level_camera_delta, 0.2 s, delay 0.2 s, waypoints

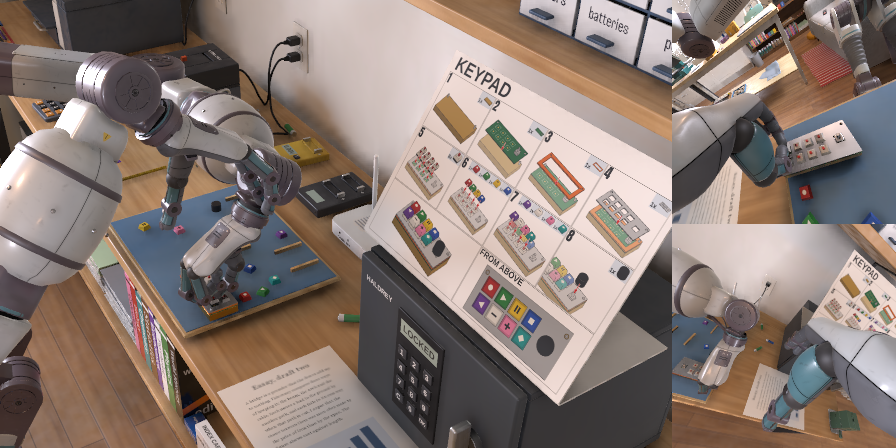R -163 678 1009, 0 100 0, 92 0 40, 119, tips 21 -14 152, 30 130 154, 6 130 155. L -202 960 1139, 1 100 3, 77 -2 64, 0, tips 25 -48 133, 28 -66 135, 8 -56 79. Camera 1018, 1 57 82, 100 -1 0

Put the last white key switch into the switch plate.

R500500500 L500503500500501500500t501496498i501504498m500500500
